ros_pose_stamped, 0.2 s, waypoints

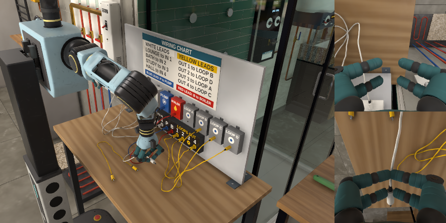R 236 -342 148, 0 -4 -100, 100 -4 0, 0, tips 19 -5 108, 19 6 109, -19 11 107, -19 -11 107. L 360 340 204, 4 0 -100, 0 100 0, 24, tips 19 20 109, 19 -20 109, -19 -20 109, -19 20 109. Base. Camera -268 -1089 884, 55 68 -49, 78 -62 1
right_pose: {position: {x: 0.2357, y: -0.3421, z: 0.1477}, orientation: {x: 0.722, y: 0.691, z: -0.015, w: 0.016}}
right_gripper: {position: 0.0000}
right_thumb: {thumb_x: 0.0186, thumb_y: -0.0048, thumb_z: 0.1084}
right_index: {index_x: 0.0186, index_y: 0.0064, index_z: 0.1086}
right_middle: {middle_x: -0.0186, middle_y: 0.0114, middle_z: 0.1074}
right_ring: {ring_x: -0.0186, ring_y: -0.0112, ring_z: 0.1073}
left_pose: {position: {x: 0.3601, y: 0.3397, z: 0.2038}, orientation: {x: 0.001, y: 1.000, z: -0.001, w: 0.021}}
left_gripper: {position: 0.0237}
left_thumb: {thumb_x: 0.0185, thumb_y: 0.0200, thumb_z: 0.1095}
left_index: {index_x: 0.0186, index_y: -0.0199, index_z: 0.1093}
left_middle: {middle_x: -0.0186, middle_y: -0.0200, middle_z: 0.1092}
left_ring: {ring_x: -0.0186, ring_y: 0.0197, ring_z: 0.1092}
base: {forward: 0.0000, left: 0.0000, turn_left: 0.000}

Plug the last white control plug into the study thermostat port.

right_pose: {position: {x: 0.2766, y: -0.2674, z: 0.1614}, orientation: {x: 0.594, y: 0.804, z: -0.012, w: 0.018}}
right_gripper: {position: 0.0003}
right_thumb: {thumb_x: 0.0186, thumb_y: 0.0080, thumb_z: 0.0966}
right_index: {index_x: 0.0186, index_y: -0.0124, index_z: 0.0900}
right_middle: {middle_x: -0.0186, middle_y: -0.0063, middle_z: 0.0915}
right_ring: {ring_x: -0.0186, ring_y: 0.0065, ring_z: 0.0918}
left_pose: {position: {x: 0.3602, y: 0.3396, z: 0.2038}, orientation: {x: 0.001, y: 1.000, z: -0.001, w: 0.021}}
left_gripper: {position: 0.0238}
left_thumb: {thumb_x: 0.0185, thumb_y: 0.0199, thumb_z: 0.1094}
left_index: {index_x: 0.0186, index_y: -0.0207, index_z: 0.1094}
left_middle: {middle_x: -0.0186, middle_y: -0.0197, middle_z: 0.1091}
left_ring: {ring_x: -0.0186, ring_y: 0.0196, ring_z: 0.1093}
